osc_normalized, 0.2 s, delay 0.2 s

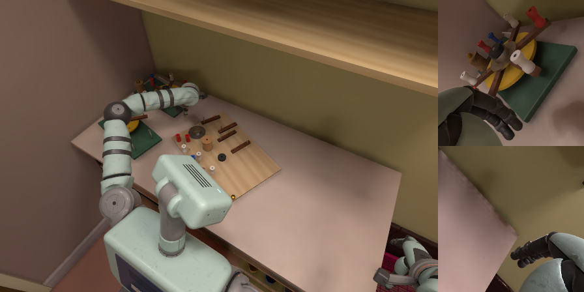R 324 -457 332, 0 0 -100, 100 0 0, 81, tips 13 -10 103, 18 89 104, 3 90 105. L 635 400 90, -4 1 -100, -27 -96 0, 26, tips 13 -20 105, 20 -59 105, 6 -59 105. Base. Camera 25 -220 919, 51 35 -79, 53 -84 -3

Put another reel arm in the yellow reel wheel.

[0.000, 0.000, 0.000, 0.000, 0.000, 0.000, -1.00, 0.000, 0.000, 0.000, 0.000, 0.000, 0.000, 0.000, 0.000, 0.000, 0.218, -0.219, -0.013, -0.005, -0.006, -0.146, 0.35, 0.000, 0.000, 0.000, 0.000, 0.000, 0.000, 0.000, 0.000, 0.000, 0.000, 0.000, 0.000]
